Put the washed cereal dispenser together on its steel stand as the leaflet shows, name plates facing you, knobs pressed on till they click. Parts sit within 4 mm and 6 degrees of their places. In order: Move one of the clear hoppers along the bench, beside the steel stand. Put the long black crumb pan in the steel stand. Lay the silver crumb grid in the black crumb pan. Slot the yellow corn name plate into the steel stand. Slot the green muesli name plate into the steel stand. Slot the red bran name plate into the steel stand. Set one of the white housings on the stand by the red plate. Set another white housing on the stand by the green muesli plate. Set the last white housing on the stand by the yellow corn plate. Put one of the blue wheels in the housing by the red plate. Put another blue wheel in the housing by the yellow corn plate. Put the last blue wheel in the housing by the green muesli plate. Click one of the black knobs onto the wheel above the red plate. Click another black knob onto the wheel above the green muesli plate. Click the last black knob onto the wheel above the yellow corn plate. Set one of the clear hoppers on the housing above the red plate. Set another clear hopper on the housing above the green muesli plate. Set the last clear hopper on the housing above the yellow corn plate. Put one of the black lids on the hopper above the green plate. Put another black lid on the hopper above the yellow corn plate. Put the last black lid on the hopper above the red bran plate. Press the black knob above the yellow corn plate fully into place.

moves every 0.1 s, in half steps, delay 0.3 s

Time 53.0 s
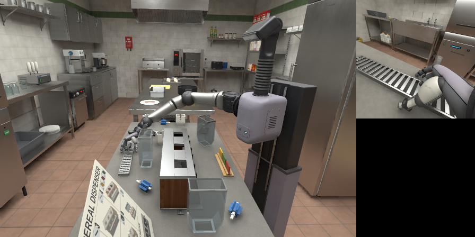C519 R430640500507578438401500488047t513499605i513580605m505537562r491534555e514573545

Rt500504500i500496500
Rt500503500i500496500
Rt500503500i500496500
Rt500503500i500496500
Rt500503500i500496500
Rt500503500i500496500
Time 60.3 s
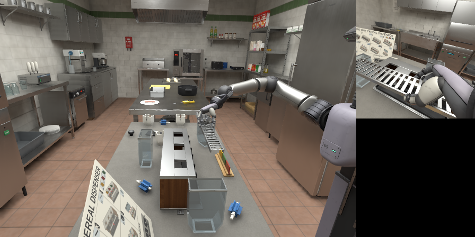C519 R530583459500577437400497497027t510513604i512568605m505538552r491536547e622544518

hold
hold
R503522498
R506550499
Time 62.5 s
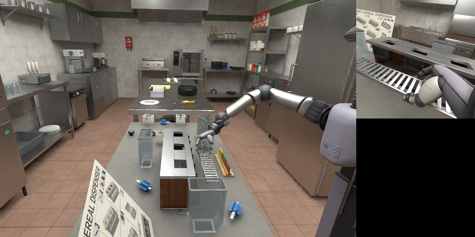C519 R530617459499577437400496497027t512513604i512568605m505538552r491536547e617557518

R486546499499500503500
R477534497
R468526498
R458516495500500500500
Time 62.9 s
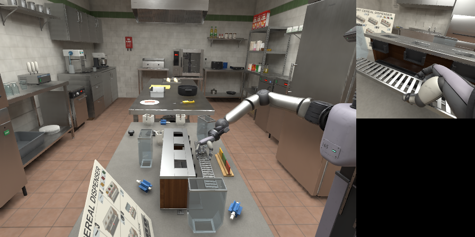C519 R530625459497576435400494497027t512513604i512568605m505538552r491536547e616564518

R448510491
R442504485501500497500
R439500480
R440498482499500503500
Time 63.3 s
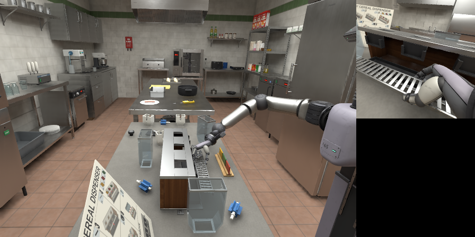C519 R525631459497576435400493497027t512513604i512568605m505538552r491536547e613570515

R448498482500500507500
R462500487499500510500
R482504492499500510500
R498506497500500507500
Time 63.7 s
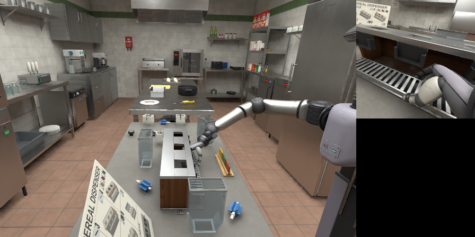C519 R516632456498576435400494497027t512513604i512568605m505538552r491536547e606573509

R507502500
R513500502
R511498503
R508500505501500495500
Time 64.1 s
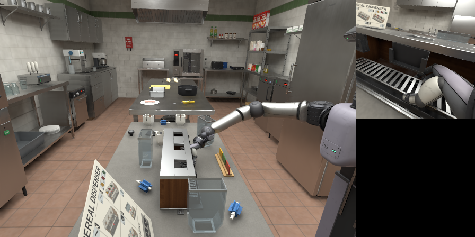C519 R511632455494575434401490497027t512513604i512568605m505538552r491536547e603577505

R502500503502500487500
R498500501502500483500
R496500500502500483500
R495500499
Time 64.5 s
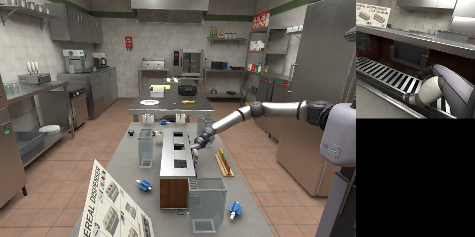C519 R512633456494575434401489497028t512513604i512568605m505538552r491536547e604577506

R494500497500502493500
hold
hold
hold
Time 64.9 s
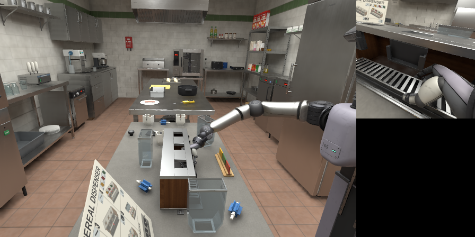C519 R512634456500576435400497496028t512513604i512568605m505538552r491536547e602575504

hold
Rt502522495i502478496
Rt501500500i500499500
Rt500499500i500502500
Rt500498500i500503500
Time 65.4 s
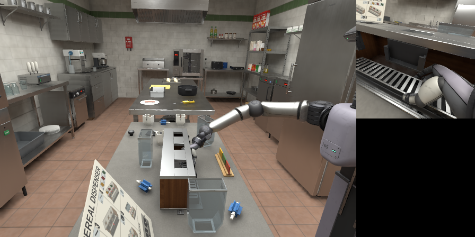C519 R511634456502576435400500497028t512513604i512568605m505538552r491536547e601575503

Rt500498500i500503500
Rt500488499i500510500m500499504r500499503
Rt501490500i501508500m500500505r500498505
Rt501494500i501503500m500500506r500498506
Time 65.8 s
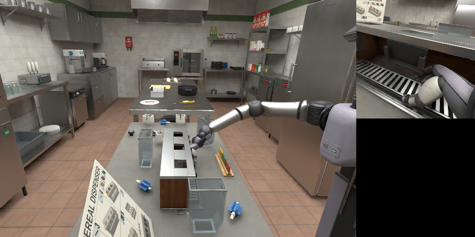C519 R511634456501576435400500497030t512511604i512570605m505538552r491536547e601575503

Rm500500505r500499505
Rm500499504r500500504
Rt500501500i500499500m500499503r500500502
Rm500500502
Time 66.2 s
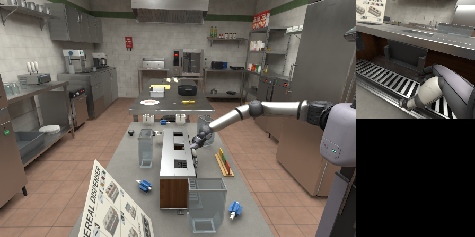C519 R511634456501576435400500497044t513501604i513579605m505537556r491535550e601575503

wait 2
R502490496
R504482495
R512478497e512492516
R526482501e517490525
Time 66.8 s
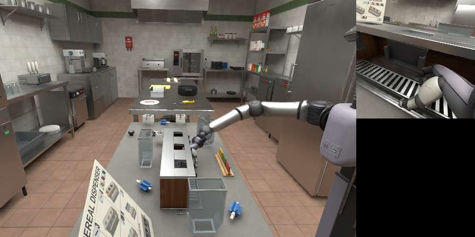C519 R511634456501576435400500497043t513501604i513577605m505537562r491534555e601575503

R552488509
R576490515
R590494514
R587494509
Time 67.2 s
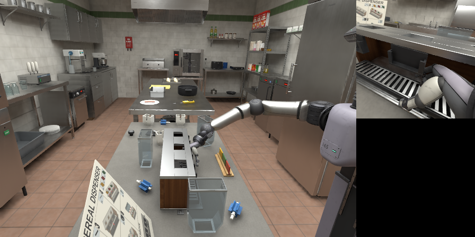C519 R513631456501576435400500497043t513501604i513577605m505537562r491534555e602573505

R571482502
R556464500
R541432499
R531408498
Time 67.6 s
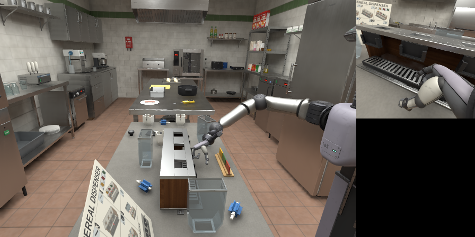C519 R524631458501576435400499498043t513501604i513577605m505537562r491534555e610569513

R522402498
R520416498
R513446499
hold
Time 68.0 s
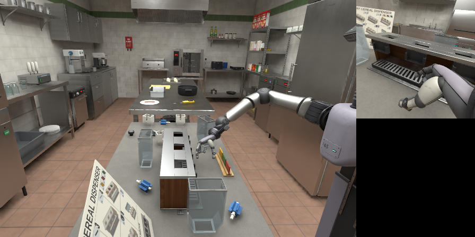C519 R532620458501576435400499498043t513501604i513577605m505537562r491534555e616561518

hold
hold
R501496497
hold
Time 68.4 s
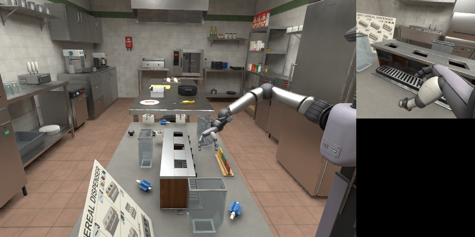C519 R534612458501576435400500497043t513501604i513577605m505537562r491534555e620555519

Ri500501500m500500501
Rt500497500i502504500m499500510
Rt500493500i504508500m499511528
Rt500490499i505510499m499535539
Rt500491499i505507499m501546531
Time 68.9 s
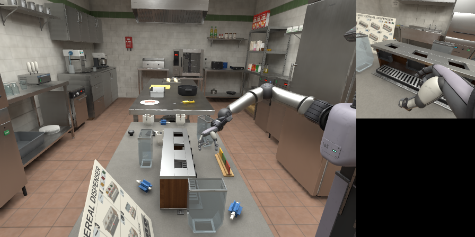C519 R534612458501576435400500497043t513501604i513577605m505537562r491534555e620555519

Rm501541513
Rm501523502
Rm500510499
hold
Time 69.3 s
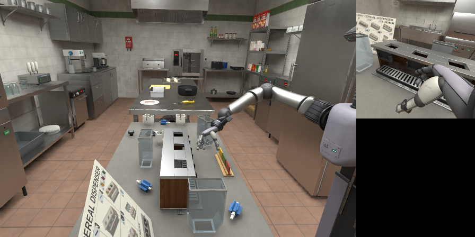C519 R534612458501576435400500497073t513491604i518588605m504567604r491534555e620555519

R509500507505500501500t500513502i500492501m500491500
R520500523514500501500t500516501i500488501m500488500
R535502540527500503500t500514501i500489500m500489500e533474513
R547504556538500501500t500510500m500489500
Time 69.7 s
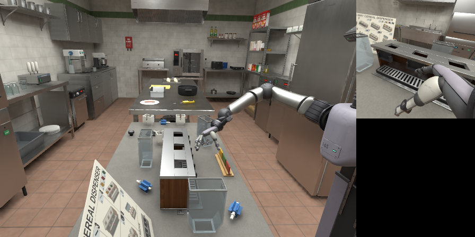C519 R534612458501576435400500497080t513489603i520589604m505590605r491534555e620555519

R554506564545500501500t500512500i500493499m500488500
R557506569548498499500t500512500i500489500m500488500
R558506570549498501500t500511500i500488500m500488500e558480519
R560508569549498501500t500508500i500488500m500489500e560498523
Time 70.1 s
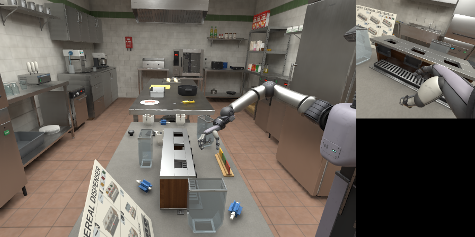C519 R538612464501583444400499497057t513506605i520575606m505576606r491534555e624551521

R561508571549500501500t500504500i500495500m500494500
R561510571549500501500t500503500i500495500m500497500e566532529
R555508565547500500500t500506498i500496499m500496498e565560531
R547508556539500500500t500501500i500497500m500499500e559600530
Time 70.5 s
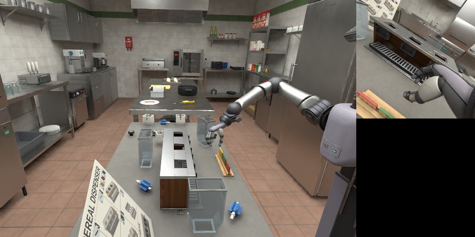C519 R547614476500594467400499496029t513519605i520562606m505560606r491534555e633547524

R535510540531500501500t500499500e545614522
R523516523521498499500e527592514
R512526509e512544505
R506540503e496506500
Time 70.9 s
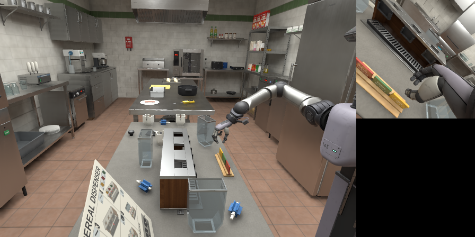C519 R555615486499599488400499496019t513524604i520557605m505556605r491534555e643555529

R502542499e490486499
R500532500e492488498
R499518498e493496500
R499508498e497504499
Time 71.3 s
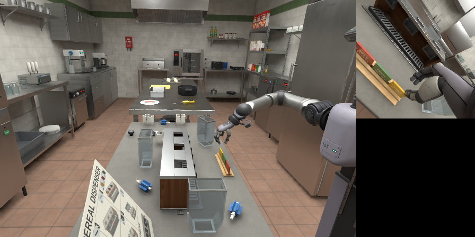C519 R558618491499600499400499495022t513522605i520556606m505557606r491534555e646566530

Re498506501
hold
hold
hold
